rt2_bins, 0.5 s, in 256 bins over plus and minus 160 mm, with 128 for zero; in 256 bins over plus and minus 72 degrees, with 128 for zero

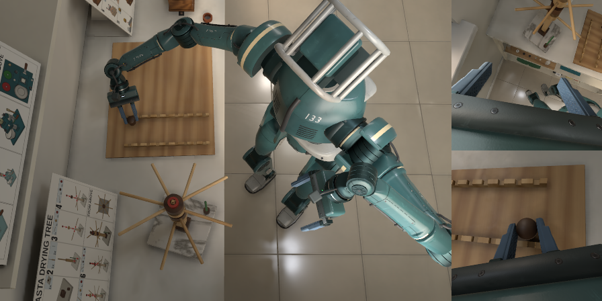R 453 -485 44, 25 59 -77, 92 -39 0, 32. L 313 218 474, 46 -27 -85, -52 -85 -1, 110. Base. Camera 652 295 1614, -24 -26 -94, -76 65 1

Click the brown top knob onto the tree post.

0 135 163 209 128 128 128 255 128 128 128 128 128 128 0 128 128 128
